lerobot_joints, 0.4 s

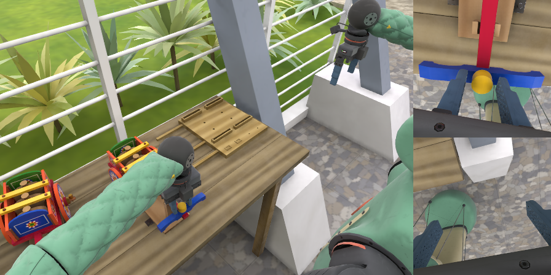R joints 126 86 -95 134 -66 110 -128, 450 -439 301, 0 0 -100, 0 -100 0, 110. L joints 114 62 -110 138 -82 82 66, 519 241 119, 0 -1 -100, -12 -99 1, 38. Torso joints 553. Base. Camera 103 526 833, 54 -50 -67, -68 -73 0
{"right_j1.pos": 126.4, "right_j2.pos": 86.3, "right_j3.pos": -94.9, "right_j4.pos": 133.6, "right_j5.pos": -65.7, "right_j6.pos": 110.5, "right_j7.pos": -128.3, "right_grip.pos": 100, "left_j1.pos": 114.2, "left_j2.pos": 62.5, "left_j3.pos": -110.4, "left_j4.pos": 137.8, "left_j5.pos": -81.6, "left_j6.pos": 82.5, "left_j7.pos": 65.9, "left_grip.pos": 35, "t1.pos": 553.4, "forward.pos": 0.0, "left.pos": 0.0, "turn_left.pos": 0.0}

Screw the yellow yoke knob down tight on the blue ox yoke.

{"right_j1.pos": 126.4, "right_j2.pos": 86.3, "right_j3.pos": -94.9, "right_j4.pos": 133.6, "right_j5.pos": -65.7, "right_j6.pos": 110.4, "right_j7.pos": -128.3, "right_grip.pos": 100, "left_j1.pos": 115.8, "left_j2.pos": 62.0, "left_j3.pos": -112.2, "left_j4.pos": 137.8, "left_j5.pos": -81.4, "left_j6.pos": 81.9, "left_j7.pos": 114.6, "left_grip.pos": 35, "t1.pos": 553.6, "forward.pos": 0.0, "left.pos": 0.0, "turn_left.pos": 0.0}
